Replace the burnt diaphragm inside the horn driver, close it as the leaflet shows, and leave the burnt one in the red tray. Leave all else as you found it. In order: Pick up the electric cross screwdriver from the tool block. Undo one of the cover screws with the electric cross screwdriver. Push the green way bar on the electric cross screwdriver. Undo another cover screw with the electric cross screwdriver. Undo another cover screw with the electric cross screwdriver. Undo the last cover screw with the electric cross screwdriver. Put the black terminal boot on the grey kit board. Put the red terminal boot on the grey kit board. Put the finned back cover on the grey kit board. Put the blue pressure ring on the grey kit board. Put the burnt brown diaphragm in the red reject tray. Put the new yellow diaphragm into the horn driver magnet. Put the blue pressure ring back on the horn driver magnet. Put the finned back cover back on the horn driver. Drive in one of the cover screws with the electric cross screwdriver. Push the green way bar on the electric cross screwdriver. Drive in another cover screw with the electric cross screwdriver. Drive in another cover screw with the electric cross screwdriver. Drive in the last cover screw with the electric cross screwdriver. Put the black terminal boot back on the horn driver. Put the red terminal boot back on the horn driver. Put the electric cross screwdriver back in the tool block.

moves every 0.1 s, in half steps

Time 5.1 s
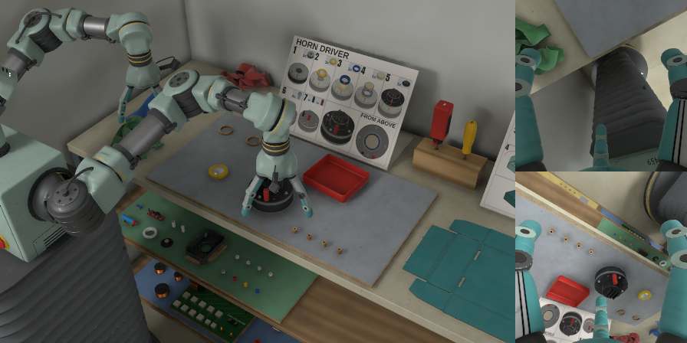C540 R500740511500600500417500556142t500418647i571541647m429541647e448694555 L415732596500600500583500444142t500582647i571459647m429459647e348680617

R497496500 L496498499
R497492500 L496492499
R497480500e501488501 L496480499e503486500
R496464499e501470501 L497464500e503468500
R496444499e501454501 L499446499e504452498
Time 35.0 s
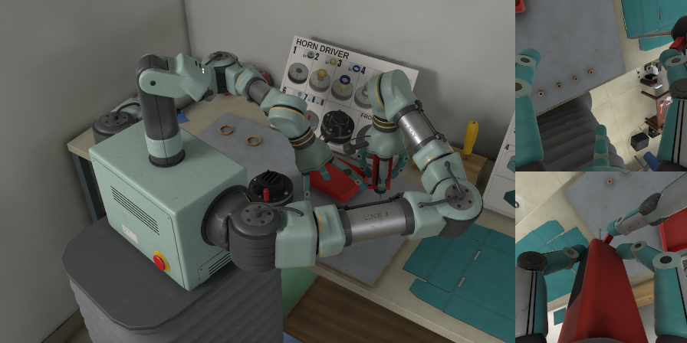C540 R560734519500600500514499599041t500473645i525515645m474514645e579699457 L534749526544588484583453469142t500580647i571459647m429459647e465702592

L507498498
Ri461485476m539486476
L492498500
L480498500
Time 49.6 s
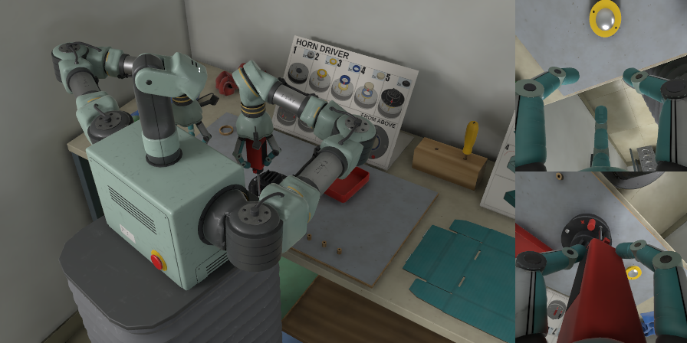C540 R487748558500600500410500544041t500472644i526513645m475513645e541703515 L440760592501600500588500453060t500538647i533481647m467481647e370695598

hold
hold
R501516496
hold
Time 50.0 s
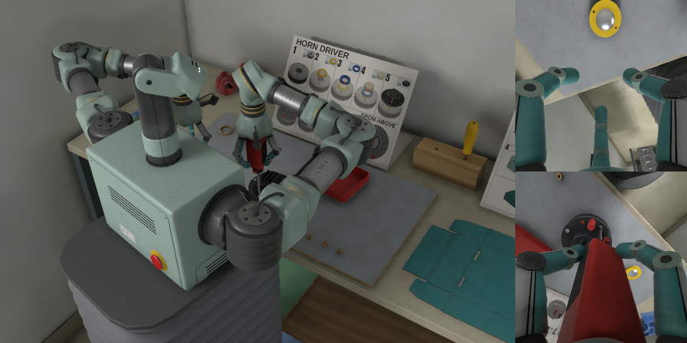C540 R487748558500600500410500544041t500472644i526513645m475513645e541703515 L440760592501600500588500453060t500538647i533481647m467481647e370695598

hold
R501516496
hold
hold
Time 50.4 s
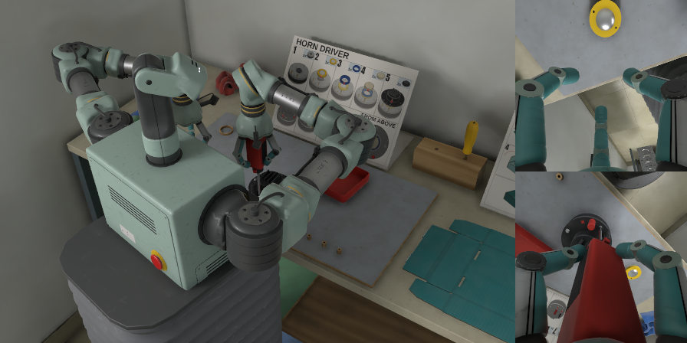C540 R487747558500600500410500544041t500472644i526513645m475513645e541703515 L440760592501600500588500453060t500538647i533481647m467481647e370695598

R501516496
hold
hold
hold
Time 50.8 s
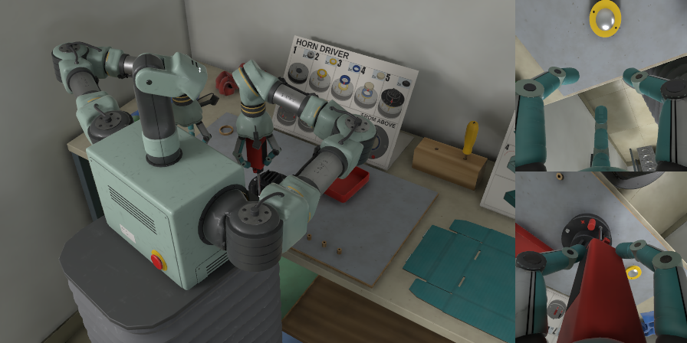C540 R487747558500600500410500544041t500472644i526513645m475513645e541703515 L440760592501600500588500453060t500538647i533481647m467481647e370695598

hold
hold
hold
hold
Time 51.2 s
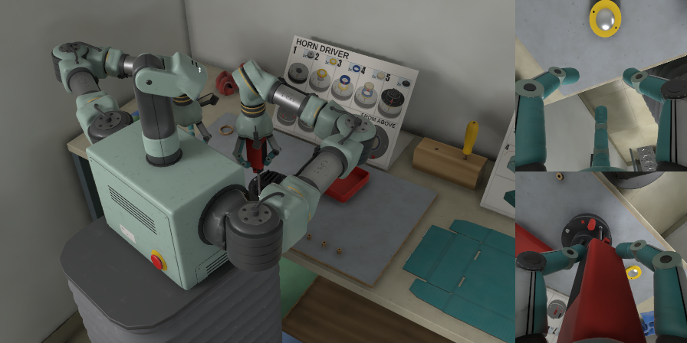C540 R487747558500600500410500544041t500472644i526513645m475513645e541703515 L440760592501600500588500453060t500538647i533481647m467481647e370695598

hold
R500512497
R500506497
R501496496
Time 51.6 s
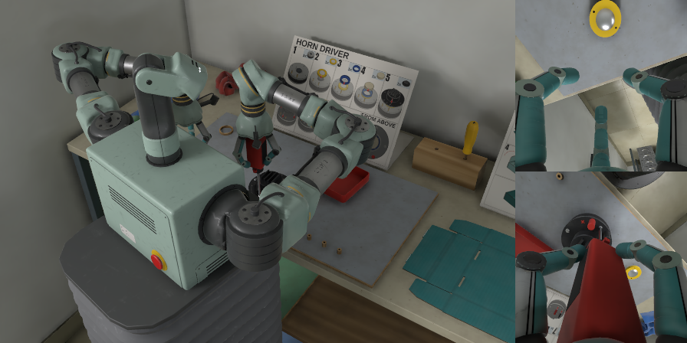C540 R487747558500600500410500544041t500472644i526513645m475513645e541702515 L440760592501600500588500453060t500538647i533481647m467481647e370695598

R501482496
R500466494
R498440496
R497424500
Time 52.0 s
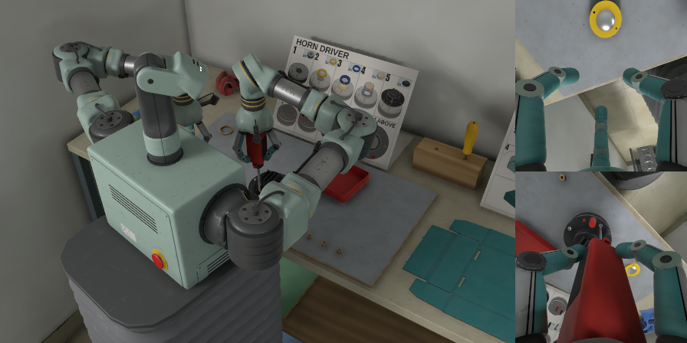C540 R487742558500600500410500544041t500472644i526513645m475513645e541699515 L440760592500600500588500453060t500538647i533481647m467481647e370695598

R494422527
R489436558
R486470584
R485508588
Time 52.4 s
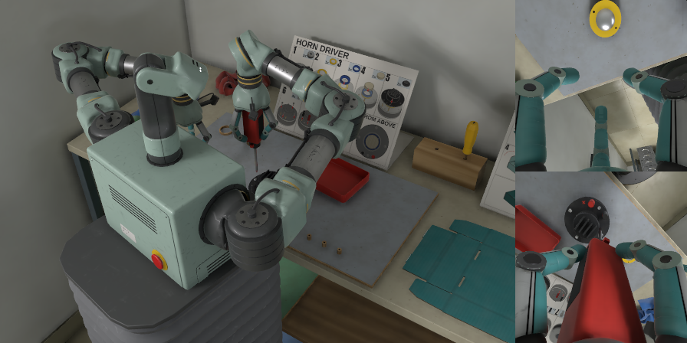C540 R485733569500600499410500544041t500472644i526513645m475513645e535689519 L440760592500600500588500453060t500538647i533481647m467481647e370695598

R489538567e447528529
R492554540e468546519 Le504502501
R499552516e487546507
R500536503503502500500
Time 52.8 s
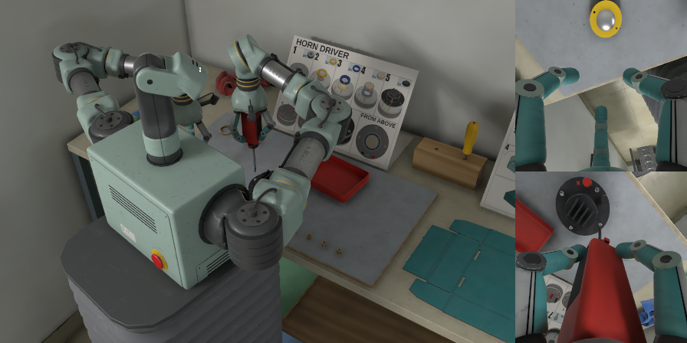C540 R484742576500600499410500544041t500472644i526513645m475513645e528695523 L440760592501600500588500453060t500538647i533481647m467481647e370695598

R500520497
hold
hold
hold
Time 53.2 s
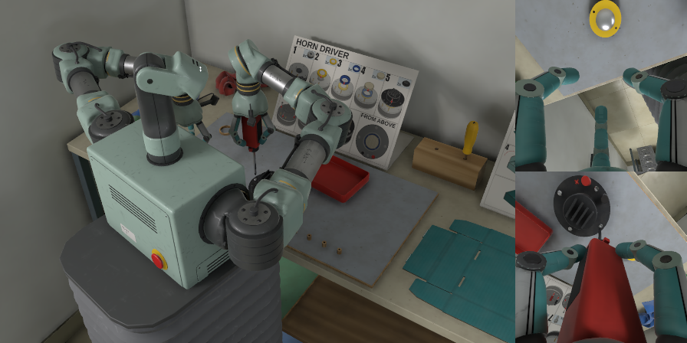C540 R484744576500600500410500544041t500472644i526513645m475513645e529697523 L440760592500600500588500453060t500538647i533481647m467481647e370695598

R500496497
hold
R500500497
R498506496
R498510496
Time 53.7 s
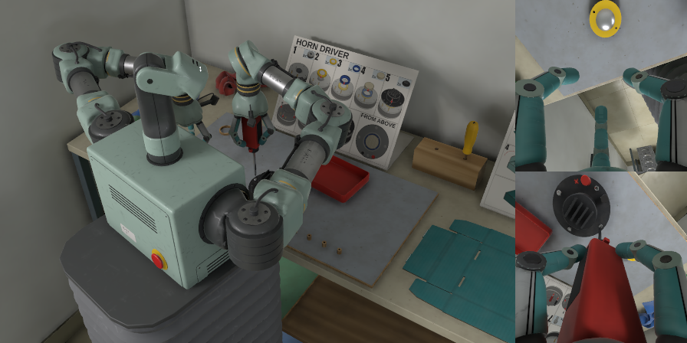C540 R484745576500600500410500544041t500472644i526513645m475513645e529697523 L440760592500600500588500453060t500538647i533481647m467481647e370695598

R498512496
R500512497
R501512496
R501510496
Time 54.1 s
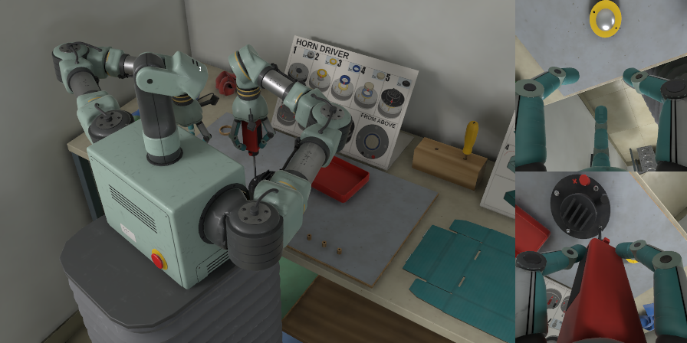C540 R484748576500600500410500544041t500472644i526513645m475513645e529700522 L440760592500600500588500453060t500538647i533481647m467481647e370695598

R501510496
R500510497
R500512497
R500514497
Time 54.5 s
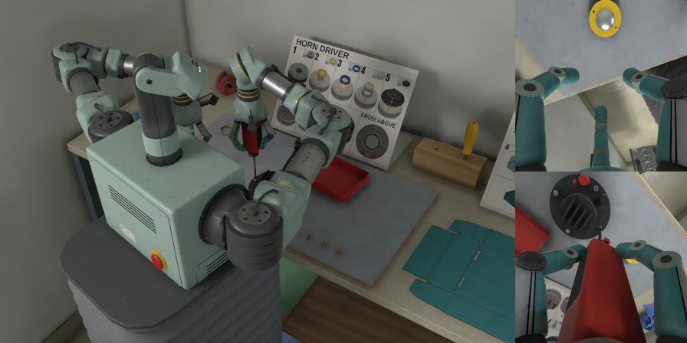C540 R484748576500600500410499544041t500472644i526513645m475513645e529700522 L440760592501600500588500453060t500538647i533481647m467481647e370695598

hold
hold
hold
hold
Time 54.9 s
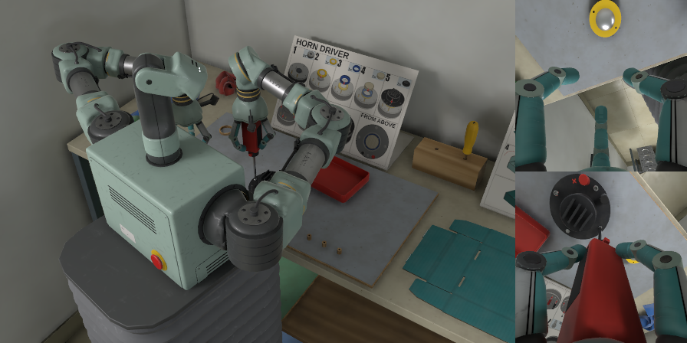C540 R484748576500600500410500544041t500472644i526513645m475513645e528700522 L440760592501600500588500453060t500538647i533481647m467481647e370695598

hold
hold
R501516496
hold
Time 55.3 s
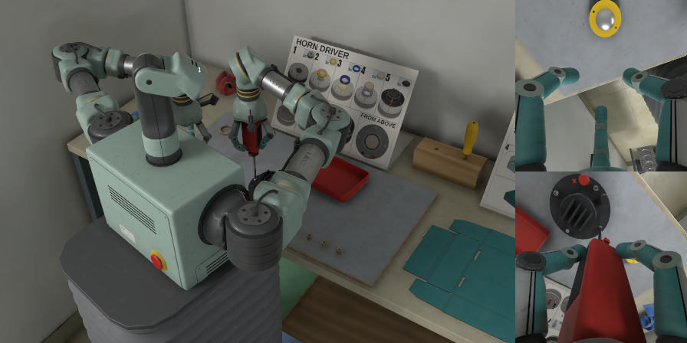C540 R484748576500600500410500544041t500472644i526513645m475513645e528700522 L440760592501600500588500453060t500538647i533481647m467481647e370695598

hold
hold
hold
hold
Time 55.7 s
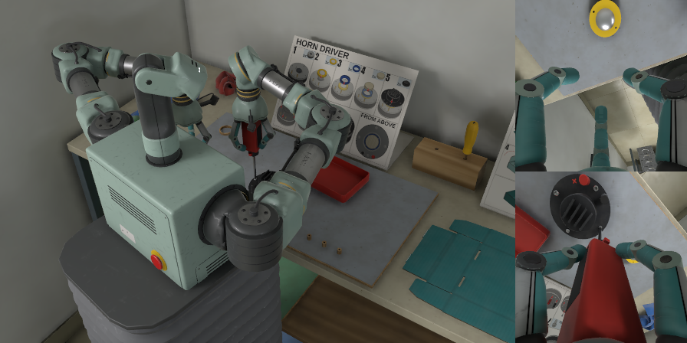C540 R484748576500600501410499544041t500472644i526513645m475513645e528700522 L440760592501600500588500453060t500538647i533481647m467481647e370695598

R500516497
hold
hold
hold
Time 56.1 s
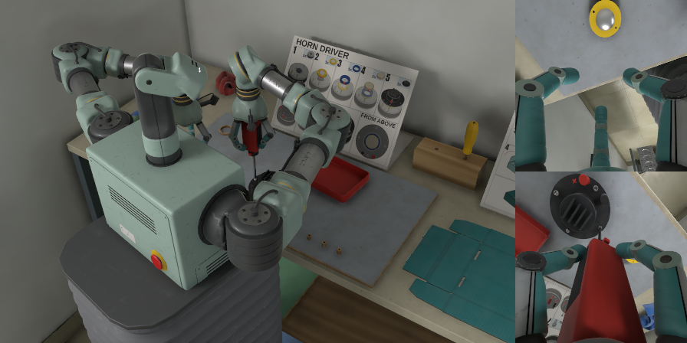C540 R484748576500600500410500544041t500472644i526513645m475513645e528700523 L440760592501600500588500453060t500538647i533481647m467481647e370695598

hold
R501516496
hold
hold
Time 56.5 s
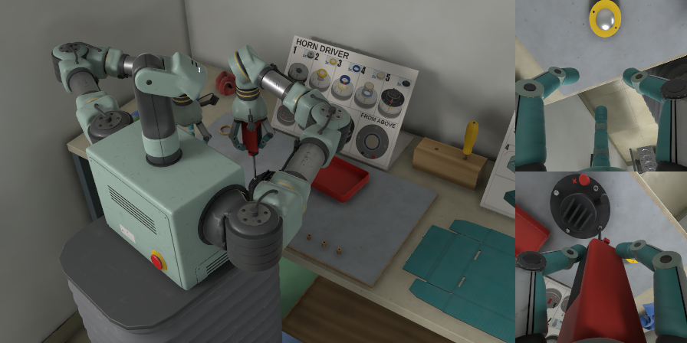C540 R484747576500600501410500544041t500472644i526513645m475513645e528700523 L440760592501600500588500453060t500538647i533481647m467481647e370695598

hold
hold
R501516499
hold
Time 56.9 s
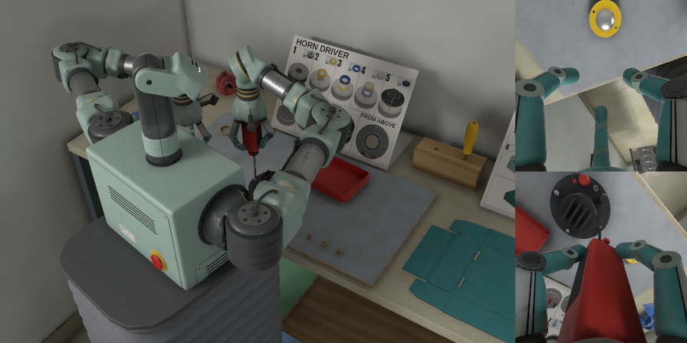C540 R484747576500600500410500544041t500472644i526513645m475513645e528700523 L440760592501600500588500453060t500538647i533481647m467481647e370695598

hold
R501516496
hold
hold
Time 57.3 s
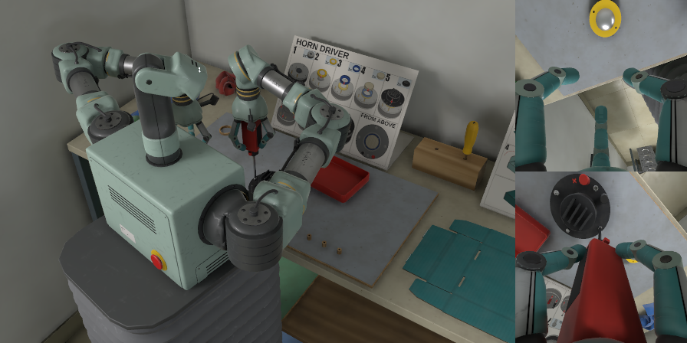C540 R484747576500600500410500544041t500472644i526513645m475513645e528700523 L440760592501600500588500453060t500538647i533481647m467481647e370695598

hold
hold
hold
hold
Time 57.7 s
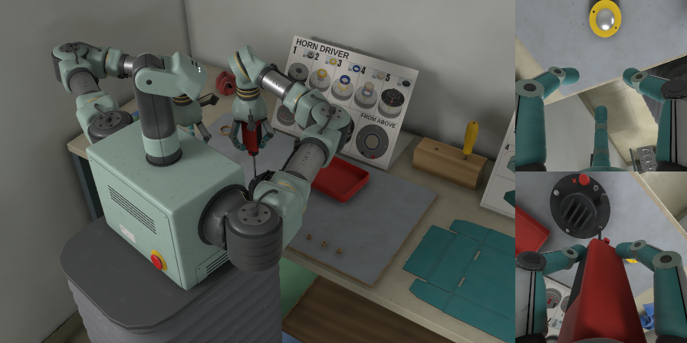C540 R484747576500600500410500544041t500472644i526513645m475513645e528700523 L440760592501600500588500453060t500538647i533481647m467481647e370695598

hold
hold
hold
R501512496
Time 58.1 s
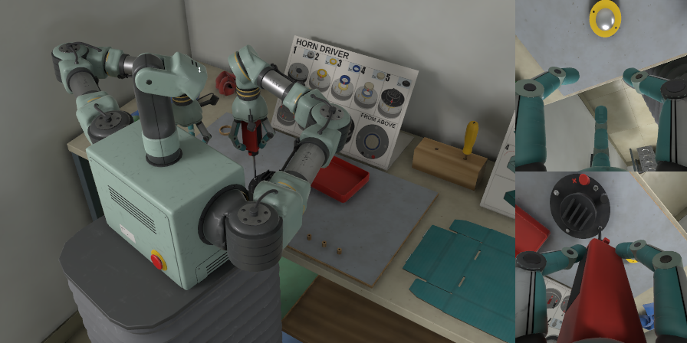C540 R484747576500600500410500544041t500472644i526513645m475513645e528700523 L440760592501600500588500453060t500538647i533481647m467481647e370695598

R501506496
R501496496
R501480496
R501462496
